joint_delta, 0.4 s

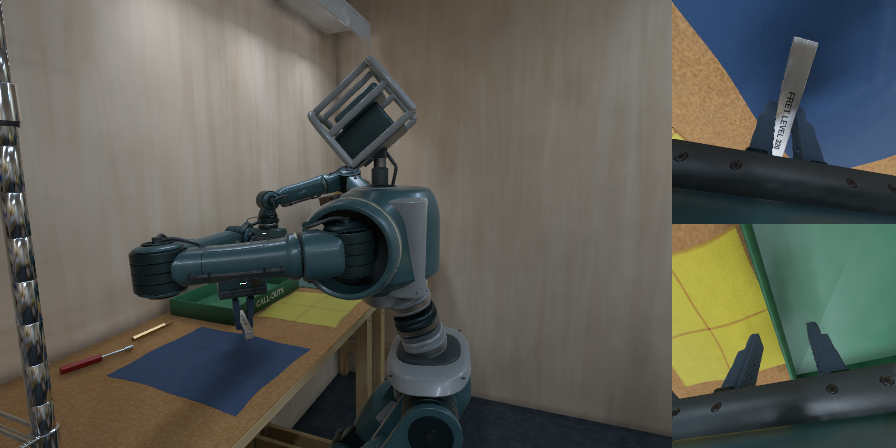R joints 124 55 -125 110 -73 76 -32, 430 -261 120, 1 4 -100, 98 -18 0, 50. L joints 87 28 -91 118 -93 89 37, 353 58 59, -1 0 -100, 80 61 0, 18. Torso joints 352. Base. Camera -114 898 434, 26 -95 -14, -96 -26 -2

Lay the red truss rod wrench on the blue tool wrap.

R494442519491522491542500 L525585490478521493087491 T492
